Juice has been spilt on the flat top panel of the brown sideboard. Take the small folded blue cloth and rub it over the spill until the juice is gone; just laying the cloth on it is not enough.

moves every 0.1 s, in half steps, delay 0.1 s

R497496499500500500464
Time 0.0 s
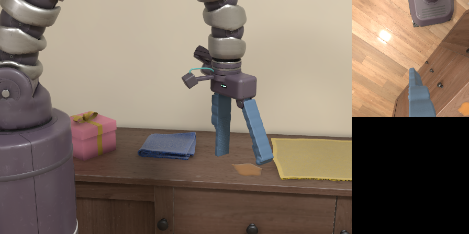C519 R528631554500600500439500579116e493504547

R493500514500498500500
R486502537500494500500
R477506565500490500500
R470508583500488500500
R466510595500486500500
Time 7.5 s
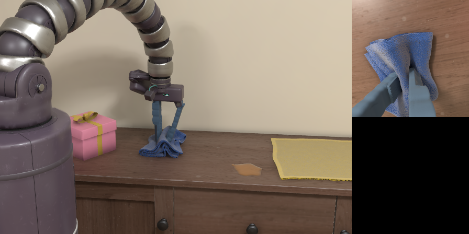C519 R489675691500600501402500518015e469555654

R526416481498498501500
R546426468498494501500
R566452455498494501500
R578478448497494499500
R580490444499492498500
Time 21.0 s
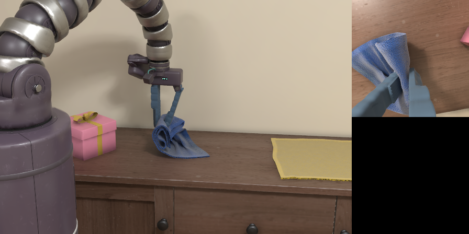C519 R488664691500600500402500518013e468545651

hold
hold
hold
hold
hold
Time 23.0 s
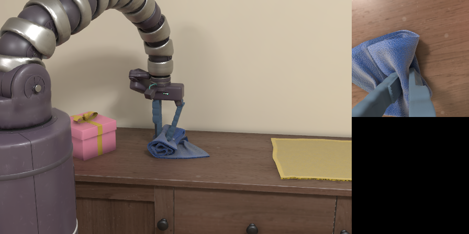C519 R489676691500600500402500519013e470555653

hold
hold
R499496498500502500522
R499494498500502500540
R501492497500500500540
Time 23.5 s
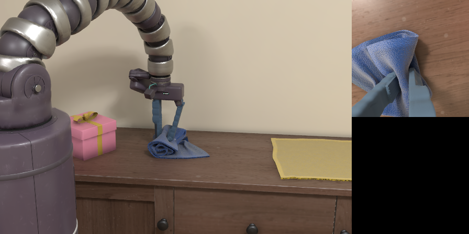C519 R489675691500600500402500519024e470555653

R501488497500500500539
R501474497
R498454497
R495432492
R492418484
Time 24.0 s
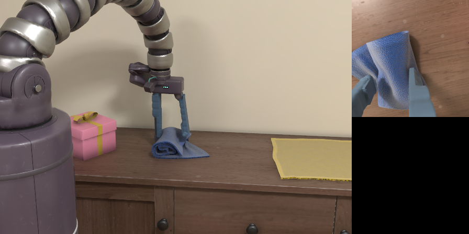C519 R488669690500600500402500519070e469550652

R485414474
R480424465
R482440469
R487456475
R492478484
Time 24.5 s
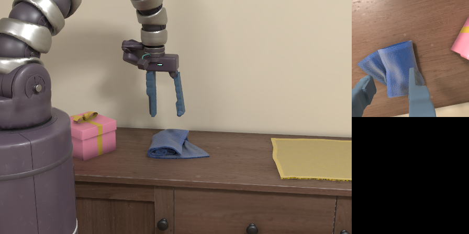C519 R485650683501600501402501519070e463531646

hold
hold
hold
hold
hold
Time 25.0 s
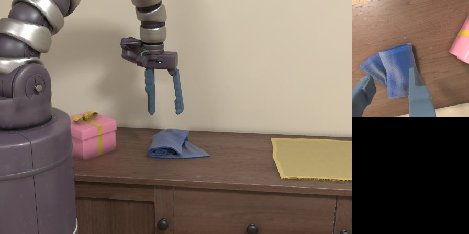C519 R484648682500600500402500519070e462529645

hold
hold
hold
hold
hold
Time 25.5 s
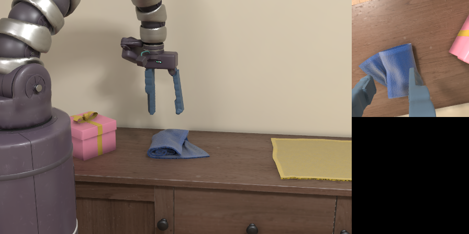C519 R484648682500600500402500519070e462529645

hold
hold
hold
hold
hold
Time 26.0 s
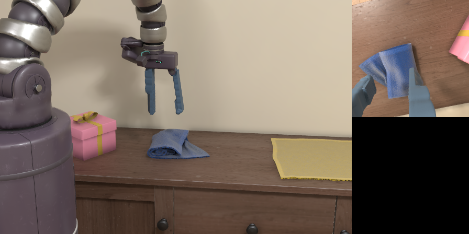C519 R484648682500600500402500519070e462529645

hold
hold
hold
hold
hold
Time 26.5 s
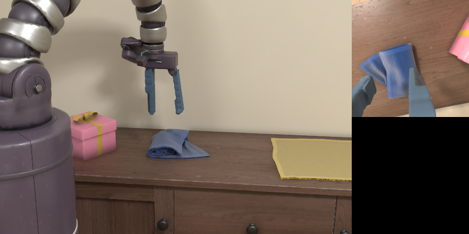C519 R484648682500600500402500519070e462529645

done
